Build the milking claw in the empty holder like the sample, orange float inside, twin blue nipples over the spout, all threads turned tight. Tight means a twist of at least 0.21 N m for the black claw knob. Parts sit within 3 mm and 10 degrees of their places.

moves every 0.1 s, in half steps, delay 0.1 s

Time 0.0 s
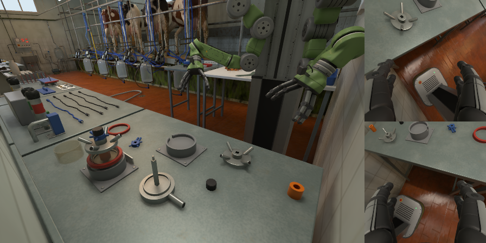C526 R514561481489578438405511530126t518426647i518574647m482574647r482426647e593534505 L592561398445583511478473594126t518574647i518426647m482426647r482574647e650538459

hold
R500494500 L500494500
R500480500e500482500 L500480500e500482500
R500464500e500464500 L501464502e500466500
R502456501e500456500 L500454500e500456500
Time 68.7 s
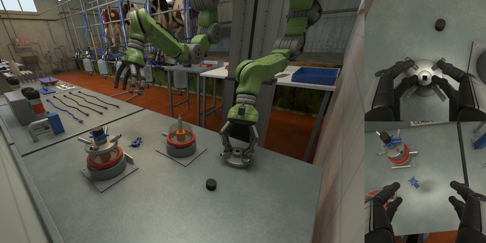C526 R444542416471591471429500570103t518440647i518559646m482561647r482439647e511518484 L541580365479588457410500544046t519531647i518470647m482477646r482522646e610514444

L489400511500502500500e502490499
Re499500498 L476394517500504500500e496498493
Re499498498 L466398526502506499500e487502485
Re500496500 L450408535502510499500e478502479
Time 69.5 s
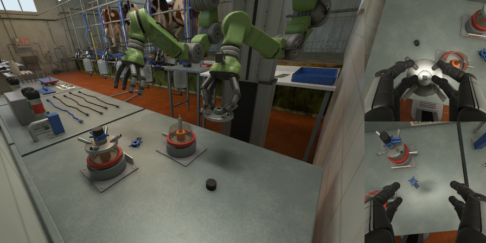C526 R444542416471591471429500570103t518440647i518559646m482561647r482439647e511517484 L521547378474588460417501556046t519531647i518470647m482477646r482522646e603513438

L419470558502516499500
L438490544500512500500
L459506530501508502500
L482508516
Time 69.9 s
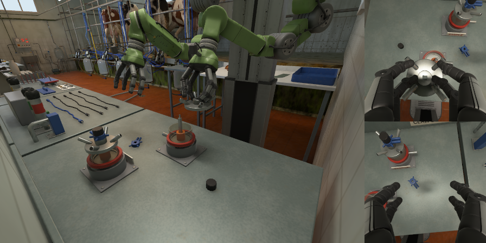C526 R444542416471591471429500570103t518440647i518559646m482561647r482439647e511517484 L507544388471588463422501563046t519531647i518470647m482477646r482522646e595511435

hold
L502498501500502500500
hold
L502498501
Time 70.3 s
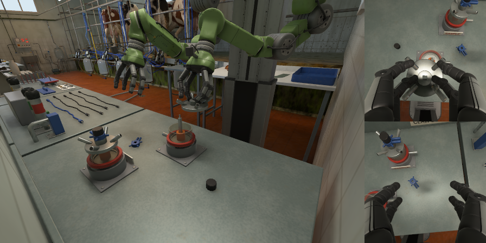C526 R444542416471591471429500570103t518440647i518559646m482561647r482439647e511517484 L506545388471588463423501564046t519531647i518470647m482477646r482522646e595511435

L500498500
L486498494501500502500
L469498486
L455498479501498502500
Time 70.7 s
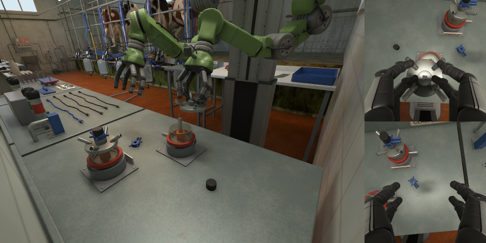C526 R444542416471591471429500570103t518440647i518559646m482561647r482439647e511517484 L503545387470588464423500564046t519531647i518470647m482477646r482522646e592511434

L448498477
L457506481501500504500
L471512487
L490508494
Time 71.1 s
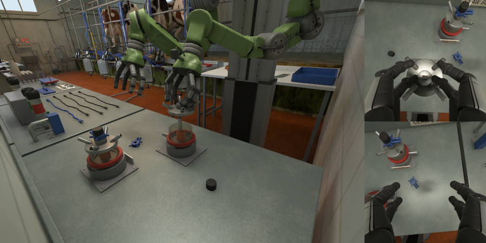C526 R444542416471591471429500570103t518440647i518559646m482561647r482439647e511517484 L493547383469588464423498563046t519531647i518470647m482477646r482522646e583510431

L500500500
L505498503498500501500
hold
hold
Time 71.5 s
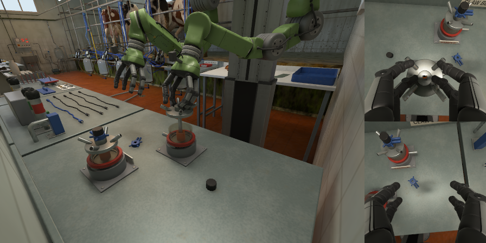C526 R444542416471591471429500570103t518440647i518559646m482561647r482439647e511517484 L493547382469588463423499563046t519531647i518470647m482477646r482522646e583511431

hold
L501502502
L502506501
L502508501
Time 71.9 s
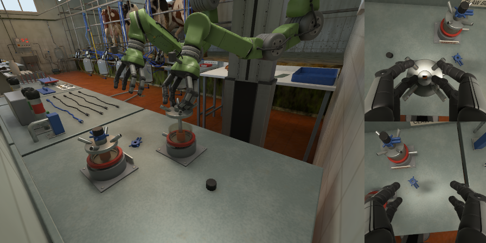C526 R444542416471591471429500570103t518440647i518559646m482561647r482439647e511517484 L493548382469588464423499563046t519531647i518470647m482477646r482522646e583511431

L502508501
L502508501
L502508501
L502508501
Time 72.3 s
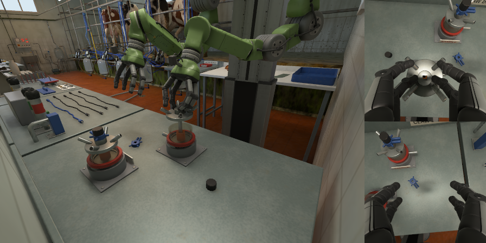C526 R444542416471591471429500570103t518440647i518559646m482561647r482439647e511517484 L493550382469588464423499563046t519531647i518470647m482477646r482522646e583512431

L502508501
L505508503
L505508503
L502510501
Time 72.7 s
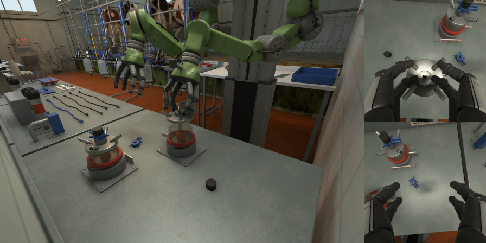C526 R444542416471591471429500570103t518440647i518559646m482561647r482439647e511517484 L493553382469588463423499563046t519531647i518470647m482477646r482522646e584513431

L501508502
L502508501
L502508501
L502510501
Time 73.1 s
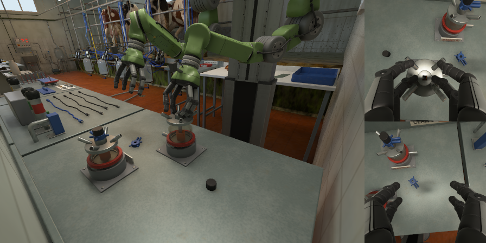C526 R444542416471591471429500570103t518440647i518559646m482561647r482439647e511517484 L493555382469588464423499563046t519531647i518470647m482477646r482522646e584513431

L502508501
L502508501
L502508501
L502508501
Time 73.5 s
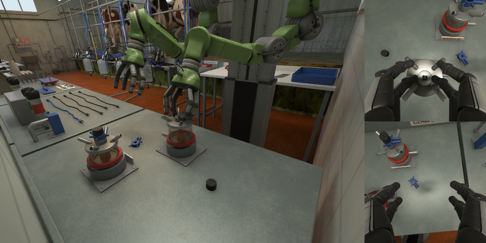C526 R444542416471591471429500570103t518440647i518559646m482561647r482439647e511517484 L493558382469588463423499563046t519531647i518470647m482477646r482522646e584514431

L502508501
L502508501
L503508503
L503508503
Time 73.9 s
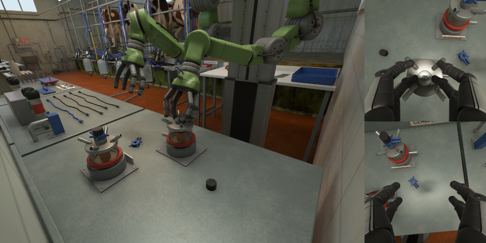C526 R444542416471591471429500570103t518440647i518559646m482561647r482439647e511517484 L493560382469588463423499563046t519531647i518470647m482477646r482522646e585515432

L502508501
L502508501
L502508501
hold
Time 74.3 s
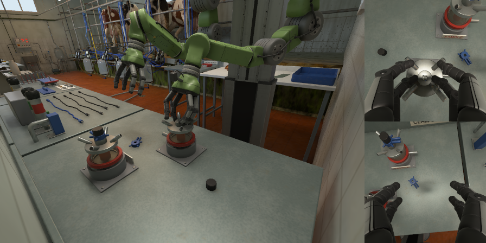C526 R444542416471591471429500570103t518440647i518559646m482561647r482439647e511517484 L493562382468588463423499563046t519531647i518470647m482477646r482522646e585515432

hold
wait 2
Lm500489500r500511500
hold
Lm500489500
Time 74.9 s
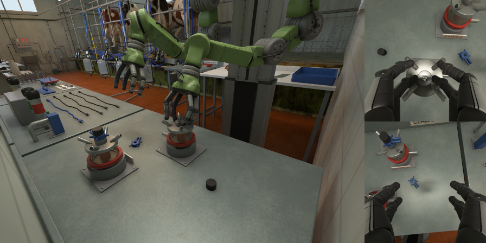C526 R444542416471591471429500570103t518440647i518559646m482561647r482439647e511517484 L493562383469588464423499563046t519531647i518470647m482474646r482525646e585515432

L502500499r500507500
Lm500499500r500501500
Lm500502500r500499500
hold
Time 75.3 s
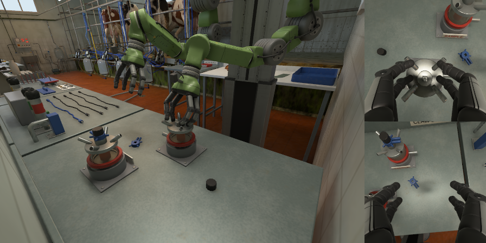C526 R444542416471591471429500570103t518440647i518559646m482561647r482439647e511517484 L493562382469588464423499563046t519531647i518470647m482468646r482532646e585515432

hold
hold
R504512491502492499500t500505500i500494500m500495500r500506500 L502474501m500501500
R505528480502484499500t500510500i500488500m500489500r500511500 L504448501
R505546467501474498500t500510500i500487500m500488500r500512500 L503418495
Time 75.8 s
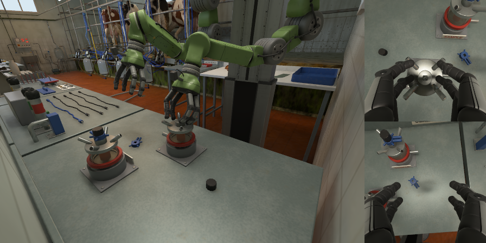C526 R444545414473592470425500566092t518445647i518554646m482556647r482445647e511518483 L493557382469588463423499563046t519531647i518470647m482468646r482531646e585514431

R508558460501468498500t500508500i500487500m500488500r500512500 L506404486
R508564456500464500500t500505500i500487500m500488500r500512500 L512398468501498498500
R510566454500464500500t500504500i500488500m500488500r500512500 L521412450
R510568454498464501500t500506500i500495500m500488500r500512500 L531444427503498497500
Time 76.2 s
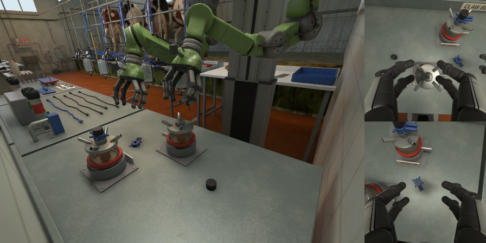C526 R446558405482592466411500546068t518454647i518538646m482541647r482459646e508520480 L495538376470588464422499563046t519531647i518470647m482469646r482531646e582507429

R510568454498464501500t500508500i500495500m500495500r500505500 L543480409503498497500
R508572456496464501500t500509500i500496500m500495500r500505500 L557504407503498497500
R507572459496466501500t500501500i500498500m500498500r500502500 L569512414503496497500
R506566471496474501500t500507499i500487498m500485497r500515497e490502488 L581516425503496495500e519514480
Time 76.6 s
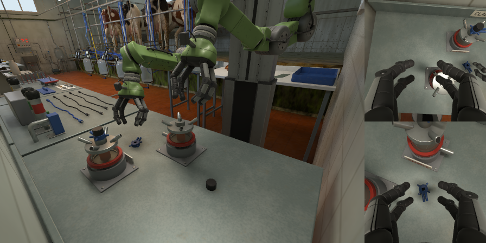C526 R447573395492592461402501522055t518462647i518533646m482534647r482466647e505522476 L506537357472590466421499561046t519531647i518470647m482469646r482531646e583505422

R505550482496482501500t500502500i500499500m500498500r500502500 L587516434
R504526493t500505500 L591516441501498496500
L590514450
R502498501 L577510462501498498500
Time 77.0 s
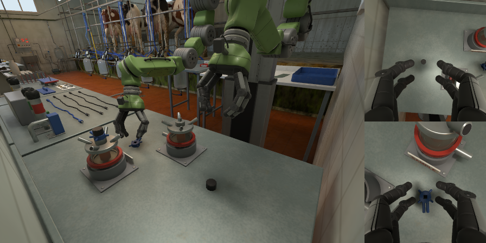C526 R448580392495591460401501514048t518467646i518531646m482531647r482469646e503522475 L524540344475591467420500560046t519531647i518470647m482469646r482531646e589508420

L557508474501498498500
Rr500499500 L531504485
hold
hold
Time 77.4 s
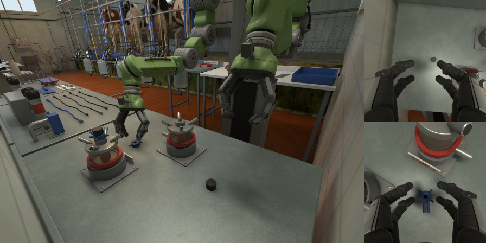C526 R448580392495591459401501514048t518468646i518532646m482532647r482468646e503522475 L532542340476591468420500560046t519531647i518470647m482469646r482531646e591508420

hold
hold
hold
hold
L501498504
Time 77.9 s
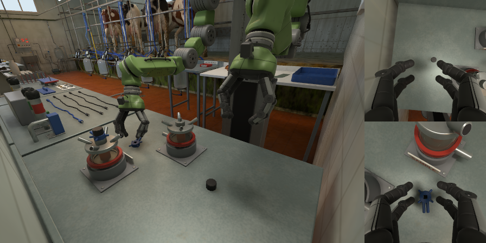C526 R448580392495591459401501514048t518468646i518532646m482532647r482468646e504522475 L532542341476591467420500560046t519531647i518470647m482469646r482531646e591508420

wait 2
L502498501
hold
R501508502501500502500
R502526501
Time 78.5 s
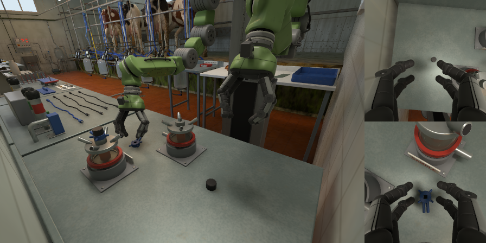C526 R448581392494591460401500514048t518468646i518532646m482532647r482468646e504522475 L532542341476591467420500560046t519531647i518470647m482469646r482531646e591508420

R502538501501498502500
R501540502
R501530504
hold
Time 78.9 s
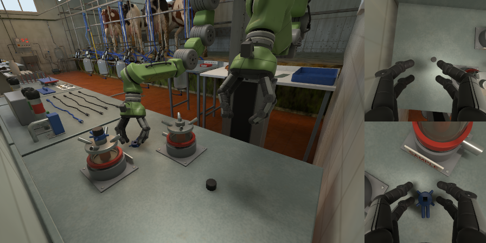C526 R448589392494591460401500513048t518468646i518532646m482532647r482468646e503524474 L532542341476591467420500560046t519531647i518470647m482469646r482531646e591508420

R502500501
R502498501
hold
Rm500491501r500509501
Rm500484496r500516496
